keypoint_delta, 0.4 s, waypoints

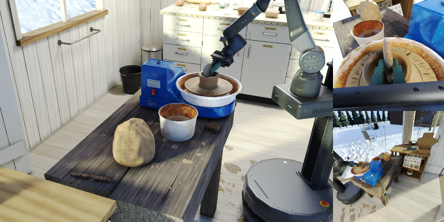R 230 597 1568, -68 47 -56, -63 1 77, 14. Base. Camera 801, 1 47 88, 100 -1 0

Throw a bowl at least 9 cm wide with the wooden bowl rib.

R497501498489500512507500491
